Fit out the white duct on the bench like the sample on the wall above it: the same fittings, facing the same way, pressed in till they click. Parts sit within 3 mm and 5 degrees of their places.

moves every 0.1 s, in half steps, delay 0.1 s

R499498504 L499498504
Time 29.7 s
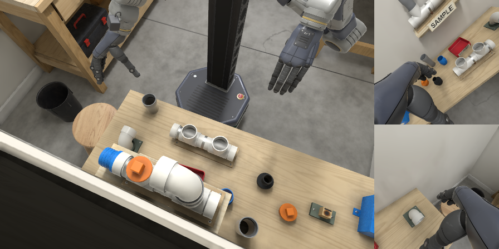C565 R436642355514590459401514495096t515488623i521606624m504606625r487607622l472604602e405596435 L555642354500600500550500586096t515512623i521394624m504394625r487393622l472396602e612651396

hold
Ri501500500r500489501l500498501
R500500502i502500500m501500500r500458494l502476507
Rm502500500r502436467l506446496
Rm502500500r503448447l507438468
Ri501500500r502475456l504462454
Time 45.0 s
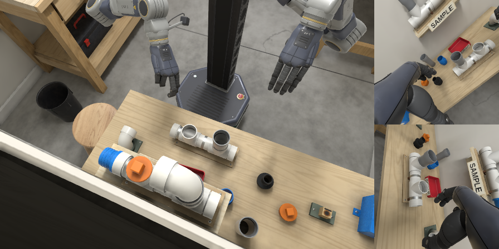C565 R466669367472594483549499413076t515501624i524592626m506592625r490541566l479539560e408651439 L555642354500600500550500586096t515512623i521394624m504394625r487393622l472396602e612651396

R410492577502510502500e463516596
R412492576502510502500e470516600
R410492577502512502500e477516605
R412492576500510500500e489514609
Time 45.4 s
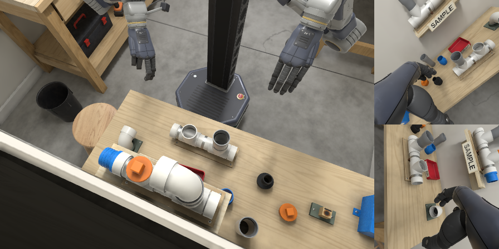C565 R446667384470594486541500409076t515501624i524592626m506592625r490541566l479539560e400655460 L555642354500600500550500586096t515512623i521394624m504394625r487393622l472396602e612651396

R415490573500508500500
R422490566502508502500
R441492549
R462494535500502500500
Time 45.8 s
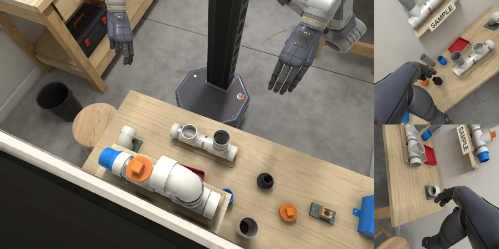C565 R427665399468594488535500406076t515501624i524592626m506592625r490541566l479539560e399658484 L555642354500600500550500586096t515512623i521394624m504394625r487393622l472396602e612651396

R481496518500502500500
hold
hold
hold
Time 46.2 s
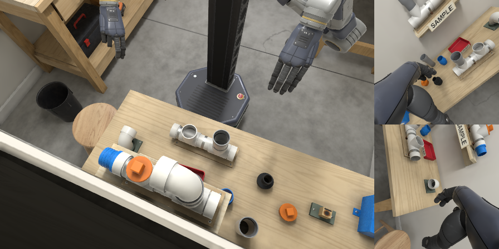C565 R422664404468594488534500406076t515501624i524592626m506592625r490541566l479539560e400660490 L555642354500600500550500586096t515512623i521394624m504394625r487393622l472396602e612651396

hold
L501500504
L503504503502498500500
L507512505504498499500
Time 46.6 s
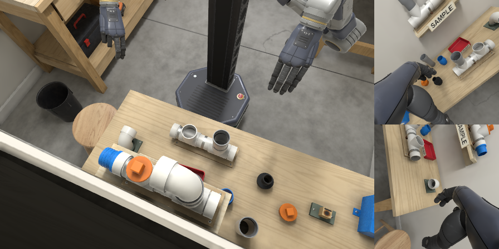C565 R422664404468594489534500406076t515501624i524592626m506592625r490541566l479539560e400659490 L555642354500600500550500586096t515512623i521394624m504394625r487393622l472396602e612651396

L512518508506498501500
L514524509510496500500e507508525
L517530513513494501500e509508531
L520534516515494501500e505514534
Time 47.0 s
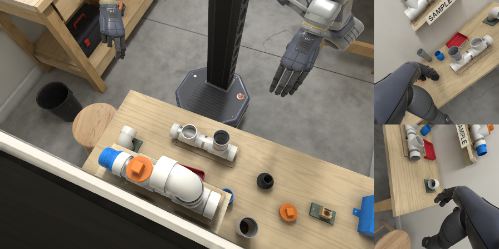C565 R422664404468594489534500406076t515501624i524592626m506592625r490541566l479539560e400659490 L557647356500600507548494588096t515512623i521394624m504394625r487393622l472396602e613653399

L522538518517494503500e504516538
L523544520519492502500e503518544
L522550526519492504500e500522549
L521554530522492506500e497524554
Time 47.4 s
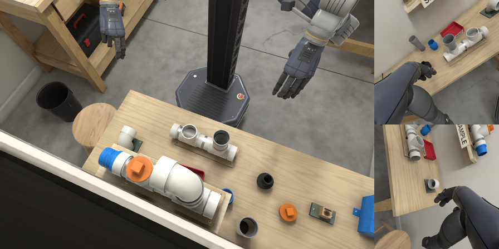C565 R422664404468594489534500406076t515501624i524592626m506592625r490541566l479539560e400659490 L562657360497598521543482588096t515512623i521394624m504394625r487393622l472396602e614657408

L518556537524492507500e494524557
L515558540524490509500e488526560
L510560545525490511500e485528563
L502560549525492513500e479528564
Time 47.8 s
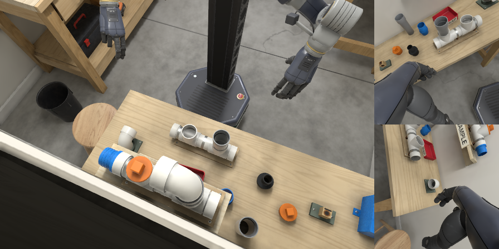C565 R422664404468594489534500406076t515501624i524592626m506592625r490541566l479539560e400659490 L565670369489592538539469587096t515512623i521394624m504394625r487393622l472396602e612663421

L494558550524494515500e473528563
L489556552525494519500e466530562
L481554553523492522500e458530562
L470548551522494524500e451530559
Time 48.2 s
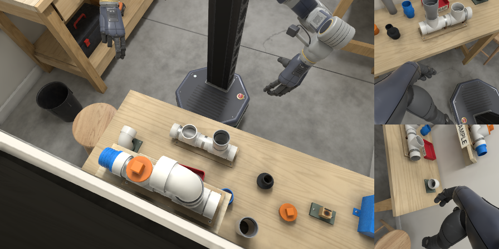C565 R422664404468594489534500406076t515501624i524592626m506592625r490541566l479539560e400659490 L563683381474580554539458582096t515512623i521394624m504394625r487393622l472396602e606670436

L459542548518494527500e446530553
L452538543516496529500
L444530536513496530500
L438522527509496531500e429530532
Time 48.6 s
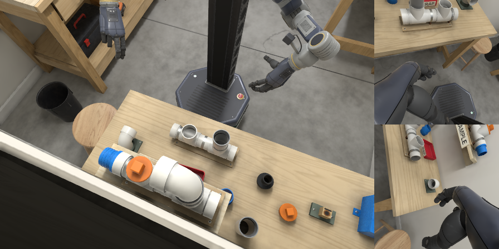C565 R422664404468594489534500406076t515501624i524592626m506592625r490541566l479539560e400659490 L552692391456564563546456577096t515512623i521394624m504394625r487393622l472396602e594677448

R500500502 L432514517505498532500e427530522
L430504507501500533500e427528512
L430496497496500531500e425526502
L432488488492500530500e427526493
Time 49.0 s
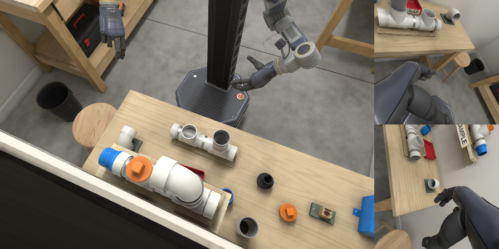C565 R422664404468594489534500406076t515501624i524592626m506592625r490541566l479539560e400659490 L536694394441549564555466576096t515512623i521394624m504394625r487393622l472396602e578683454

L436482479488500531500e431524482
L440474470485500528500e435522473
L447468462483502524500e441518464
L456464458478502521500e450516456
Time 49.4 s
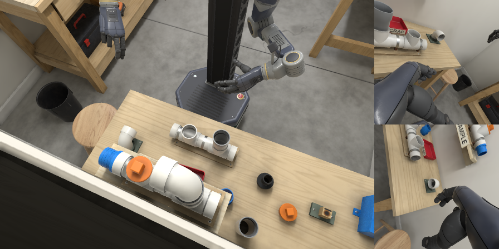C565 R422664404468594489534500406076t515501624i524592626m506592625r490541566l479539560e400659490 L521689388432541560561486578096t515512623i521394624m504394625r487393622l472396602e562689450

L466462454475502518500e459514452
L473460452474502514500e470512445
L481460451473502510500e480510443
L490464451473502506500
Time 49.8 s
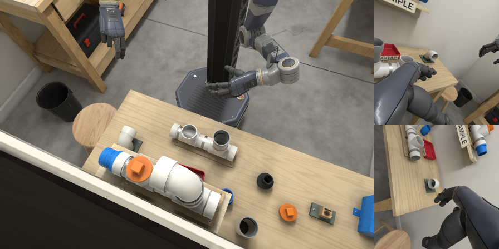C565 R422664404468594489534500406076t515501624i524592626m506592625r490541566l479539560e400659490 L513680377428544554563509577096t515512623i521394624m504394625r487393622l472396602e552692439

L498466453474502502500
L505468456475504497500e508502441
L512472459474504493500e521498444
L520476459476502491500e531496446
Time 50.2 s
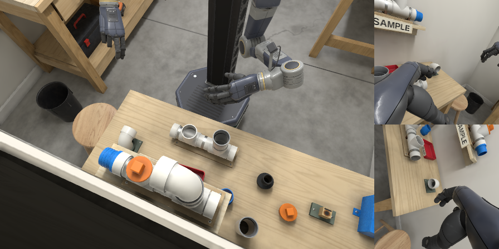C565 R422664404468594489534500406076t515501624i524592626m506592625r490541566l479539560e400659490 L513674366429553546565524572096t515512623i521394624m504394625r487393622l472396602e552693426

L523482464479502488500e535496454
L528490467481502486500e538494459
L531494471482502483500e544490466
L534498476486500481500e547488472
